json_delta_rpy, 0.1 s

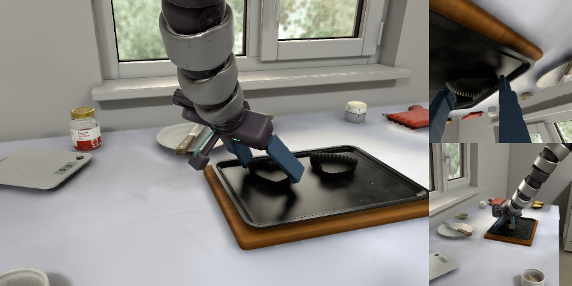R 595 233 47, 63 -22 -75, 41 91 9, 99. Camera -72 229 370, 91 11 -39, 12 -99 -1

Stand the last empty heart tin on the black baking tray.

{"arm": {"grip": 1.00}}
